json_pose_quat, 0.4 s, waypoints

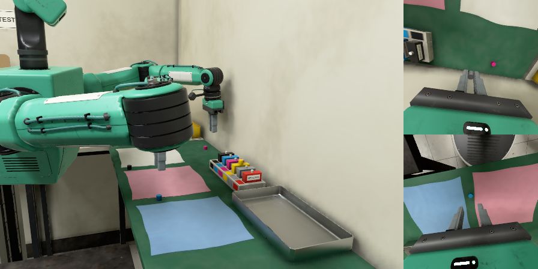R 400 -98 111, 0 0 -100, -23 97 0, 34. L 612 307 114, 6 2 -100, -22 97 1, 14. Base. Camera 409 -997 428, 12 96 -25, 99 -11 2
{"right": {"position": [0.400, -0.098, 0.111], "rotation": [0.000, -0.115, 0.993, -0.001], "gripper": 0.034}, "left": {"position": [0.612, 0.307, 0.114], "rotation": [0.033, -0.112, 0.993, 0.008], "gripper": 0.014}, "base": [0.000, 0.000, 0.000]}

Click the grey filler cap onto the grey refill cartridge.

{"left": {"position": [0.629, 0.218, 0.115], "rotation": [0.032, -0.112, 0.993, 0.004], "gripper": 0.000}}
